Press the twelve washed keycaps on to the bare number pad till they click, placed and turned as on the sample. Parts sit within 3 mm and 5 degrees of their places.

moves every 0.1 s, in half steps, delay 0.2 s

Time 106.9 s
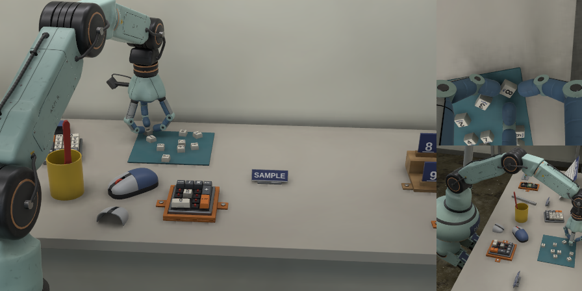C527 R463704655500600500572500569025t500479633i517510633m482510632e436613577

hold
R500502500
hold
hold
hold
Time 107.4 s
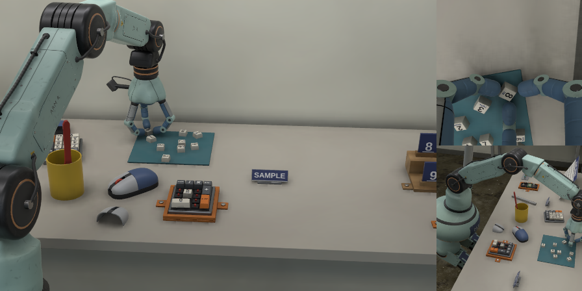C527 R463705655500600500572500569025t500479633i517510633m482510632e436614577

Rt500506499i495497499m504498500
hold
Ri496497500m504498500
Rt500504500i496497500m504497500
Rt500499500i499499499m501499499
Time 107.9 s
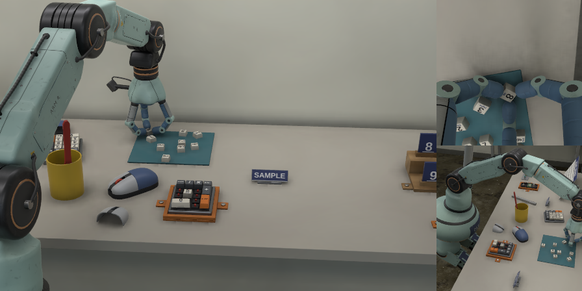C527 R463705655500600500572500569018t500484632i514509632m484509633e436614577

hold
R500494500t500499499
R500482500
R503470494505498497500
R505460485515492494500
